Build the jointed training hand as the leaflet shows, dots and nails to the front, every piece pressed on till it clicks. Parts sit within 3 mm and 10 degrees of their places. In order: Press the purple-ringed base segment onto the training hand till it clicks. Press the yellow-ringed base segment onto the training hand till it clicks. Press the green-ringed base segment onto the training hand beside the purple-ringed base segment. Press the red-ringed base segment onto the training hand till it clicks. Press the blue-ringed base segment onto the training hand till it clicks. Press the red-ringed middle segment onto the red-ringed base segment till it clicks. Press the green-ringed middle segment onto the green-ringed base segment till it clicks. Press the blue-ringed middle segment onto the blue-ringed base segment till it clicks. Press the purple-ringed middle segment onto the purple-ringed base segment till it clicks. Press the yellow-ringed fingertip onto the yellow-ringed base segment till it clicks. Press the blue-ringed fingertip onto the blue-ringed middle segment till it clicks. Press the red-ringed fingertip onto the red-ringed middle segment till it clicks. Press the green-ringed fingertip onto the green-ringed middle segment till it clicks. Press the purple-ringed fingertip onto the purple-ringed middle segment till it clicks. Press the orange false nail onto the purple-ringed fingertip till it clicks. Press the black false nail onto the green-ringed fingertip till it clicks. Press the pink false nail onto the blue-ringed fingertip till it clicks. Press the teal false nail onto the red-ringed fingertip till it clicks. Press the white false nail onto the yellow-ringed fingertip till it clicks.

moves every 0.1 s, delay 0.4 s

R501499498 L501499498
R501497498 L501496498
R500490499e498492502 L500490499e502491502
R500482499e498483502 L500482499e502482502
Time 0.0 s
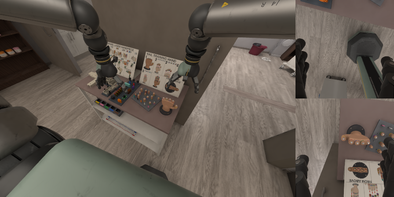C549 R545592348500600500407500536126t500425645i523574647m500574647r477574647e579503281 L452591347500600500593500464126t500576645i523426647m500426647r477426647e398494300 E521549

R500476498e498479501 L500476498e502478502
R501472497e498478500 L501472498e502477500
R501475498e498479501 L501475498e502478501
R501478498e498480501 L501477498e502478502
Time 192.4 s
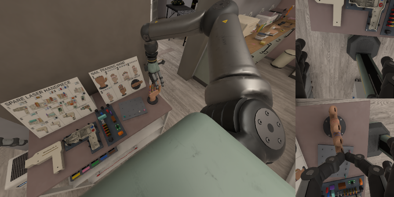C554 R509625382509599487555484418000t500492644i523578645m500506646r477577645e559528351 L376590259501600500582500557126t500576645i523426647m500426647r477426647e384494188 E465553

R501501499
hold
hold
R500499499
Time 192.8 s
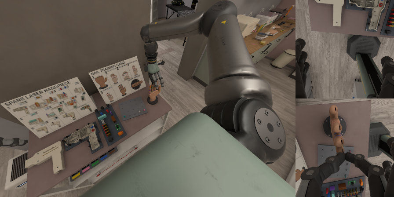C554 R509626382509599487555484418000t500492644i523578645m500507646r477577645e558528351 L376590259501600500582500557126t500576645i523426647m500426647r477426647e384494188 E465553

hold
Rt500509496m500486494
Rt500503499m500495498
Rt500499500m500501500
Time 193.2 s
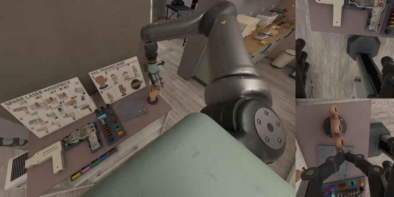C554 R509627382509599487555484418000t500492644i523578645m500507646r477577645e558528351 L376590259501600500582500557126t500576645i523426647m500426647r477426647e384494188 E465553

hold
Rt500499500
Rt500499500m500500499
Rt500497500m500503500
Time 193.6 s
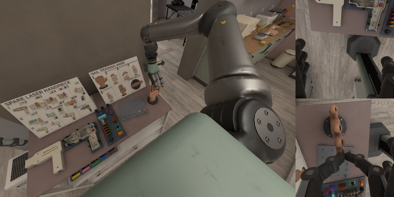C554 R509627382509599487555484418000t500491645i523578645m500507647r477577645e558528351 L376590259501600500582500557126t500576645i523426647m500426647r477426647e384494188 E465553

Rt500494500i500508496m500506500r500508496
Ri500514493m500505500r500514492
Ri500514492r500516490
Ri500513491r500513491
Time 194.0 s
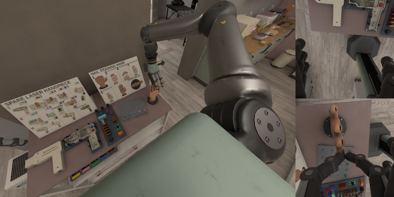C554 R509627382509599487555484418002t500490645i523578645m500509646r477577645e558528351 L376590259501600500582500557126t500576645i523426647m500426647r477426647e384494188 E465553

Ri500512491r500510493
hold
R501497499r500505497
R501495499i500502498r500504497
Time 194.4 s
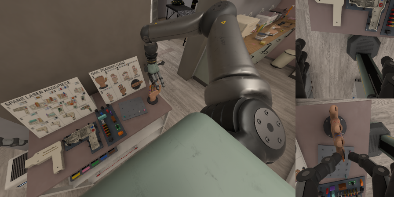C554 R509627382509599487555484418012t500485645i523591638m500514646r477591637e558528351 L376590259501600500582500557126t500576645i523426647m500426647r477426647e384494188 E465553

R500494499
R500495499r500501499
R500496499r500503497
hold
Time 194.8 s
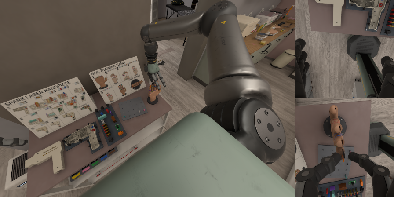C554 R509626382509599487555484418012t500484645i523602630m500514646r477601631e558528351 L376590259501600500582500557126t500576645i523426647m500426647r477426647e384494188 E465553

R501499499r500503497
Rt500502500m500499500r500502498
Rt500505500m500495500
hold
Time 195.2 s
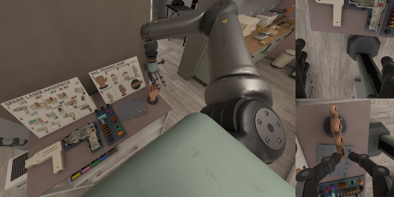C554 R509625382509599487555484418012t500484645i523602629m500514646r477600631e558528351 L376590259501600500582500557126t500576645i523426647m500426647r477426647e384494188 E465553

Rt500505500m500495500
Rt500505500m500495500
Rt500505500m500495500
Rt500501500m500499500
R500503499t500507497i500498502m500490495r500501499
R500506499t500514493i500495505m500479489r500499501
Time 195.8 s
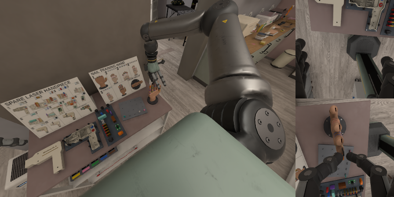C554 R509625382509599487555484418004t500488645i523602629m500510647r477600632e559528351 L376590259501600500582500557126t500576645i523426647m500426647r477426647e384494188 E465553

R501506499t500515493i500494505m500478488r500494505
R501507499t500509496i500494505m500487494
R501509499500501500500t500505498i500494504m500493498r500497502
R502509500t500504499m500495499r500500499
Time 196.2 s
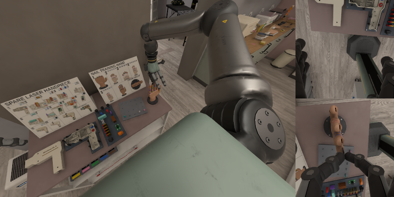C554 R509625382509599487555484418000t500492645i523602629m500506646r477600632e558528351 L376590259501600500582500557126t500576645i523426647m500426647r477426647e384494188 E465553

Rr500503498
hold
R502508499i500502499m500493498r500506496
hold
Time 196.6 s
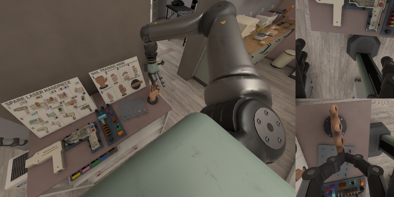C553 R508626383509599487554484418000t500494644i523595635m500504645r477594636e558529352 L376590260501600500582499557126t500576645i523426647m500426647r477426647e383494189 E465553

Rt500502499m500495499r500502498
R503506499t500501500i500499501m500498500r500499501
R503504499t500499500i500498501m500500501r500497502
R502502499m500501500
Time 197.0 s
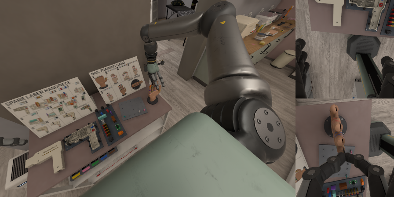C553 R508626383509599487554484417000t500494644i523593636m500505645r477595635e558529352 L376590260501600500582499557126t500576645i523426647m500426647r477426647e384494189 E465553

R502501499t500499500m500501500r500499501e497498500
Rt500498500m500501500e497498500
R502500498t500496500m500503500
Rt500490500i500503498m500509501r500502499
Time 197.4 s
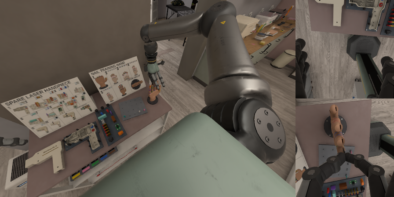C553 R508626383509599487554484417000t500494644i523594636m500506645r477596635e558529352 L376590260501600500582499557126t500576645i523426647m500426647r477426647e384494189 E465553

Rt500489501i500506495m500511502r500504496
Rt500492501i500508494m500507502r500505496
Rt500497501m500501501r500504497
R500498499i500504497r500504497
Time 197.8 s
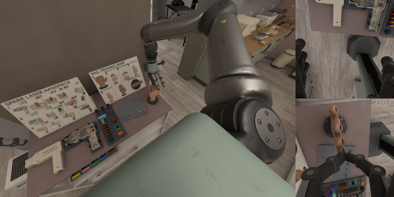C554 R509626382509599487554484417000t500492644i523593637m500507645r477595635e558528351 L376590259501600500582500557126t500576645i523426647m500426647r477426647e384494188 E465553

R500492499t500501500i500502498r500504496
R499487497
R494490487r500504497
R487498475500501500500r500502498
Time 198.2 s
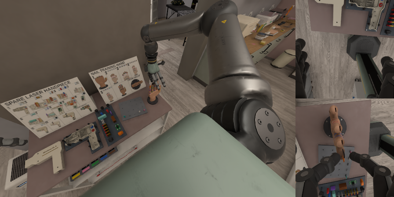C554 R509626382509599487554484417015t500483645i523600631m500516647r477598633e558528351 L376590259501600500582500557126t500576645i523426647m500426647r477426647e384494188 E465553

R481511467500503500500r500504496
R478524463500505500500r500502498
R478532462500506500500
R480535466500506501500e486517506
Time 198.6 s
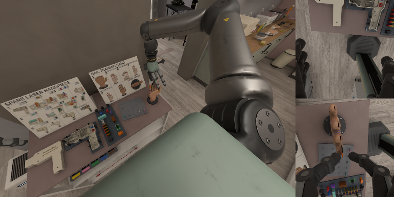C554 R508623380509599487554484417013t500484645i523602629m500514647r477599632e559526350 L376590259501600500582500557126t500576645i523426647m500426647r477426647e384494188 E465553

R484540471500506501500e485520506
R488545477500506501500e484525506
R492549484500506501500e483528505
R496550491500505501500
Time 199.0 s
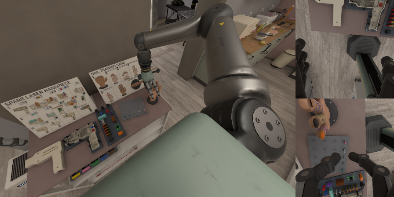C554 R498632365509599487548484414013t500484645i523602629m500514647r477602629e556531352 L376590259501600500582500557126t500576645i523426647m500426647r477426647e384494188 E465553

R499543497500504501500
R501535498500503500500
R501525499
R501516499
